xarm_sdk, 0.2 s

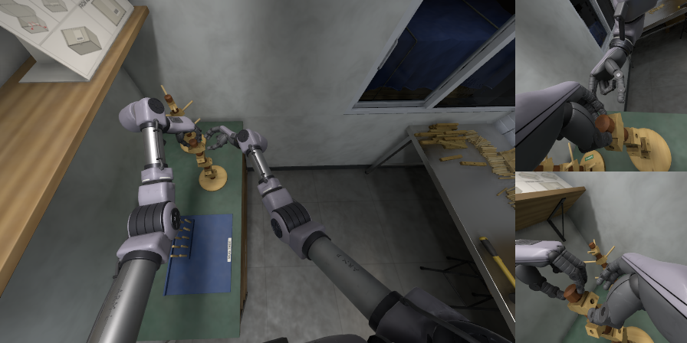R 696 100 357, -5 91 -41, 100 5 0, 43, tips 15 18 124, 23 76 125, 5 76 125, -11 40 66, -27 38 59. L 694 162 380, 0 0 -100, -46 89 0, 28, tips 14 -25 125, 23 -70 126, 5 -68 126, -12 -43 55, -28 -40 51. Base. Camera 221 -13 964, 43 -9 -90, -21 -98 0
right.set_servo_cartesian([696.5, 100.4, 357.5, -179.8, -65.9, 92.6])
right.set_gripper_position(383)
right.move_thumb(15.0, 17.6, 124.1)
right.move_index(23.1, 76.2, 125.2)
right.move_middle(5.0, 75.5, 125.1)
right.move_ring(-11.3, 39.7, 65.6)
right.move_little(-27.1, 37.9, 59.2)
left.set_servo_cartesian([693.8, 161.8, 380.3, 179.8, 0.2, -152.7])
left.set_gripper_position(251)
left.move_thumb(13.9, -25.2, 124.5)
left.move_index(22.5, -69.7, 125.5)
left.move_middle(5.0, -67.5, 125.5)
left.move_ring(-11.8, -43.0, 55.5)
left.move_little(-27.8, -40.2, 51.1)
base.move(0.0, 0.0, 0.0)

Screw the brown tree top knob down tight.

right.set_servo_cartesian([696.1, 100.2, 357.0, -179.7, -65.9, 92.5])
right.move_thumb(14.9, 17.7, 124.1)
right.move_index(23.4, 75.8, 124.9)
right.move_ring(-11.5, 40.5, 64.9)
right.move_little(-27.4, 37.8, 59.3)
left.set_servo_cartesian([692.5, 161.0, 380.3, 179.8, 0.2, -129.2])
left.set_gripper_position(269)
left.move_thumb(14.9, -23.2, 124.5)
left.move_index(22.5, -71.7, 125.5)
left.move_middle(5.0, -69.5, 125.5)
left.move_ring(-11.7, -43.0, 55.4)
left.move_little(-27.6, -40.3, 51.1)
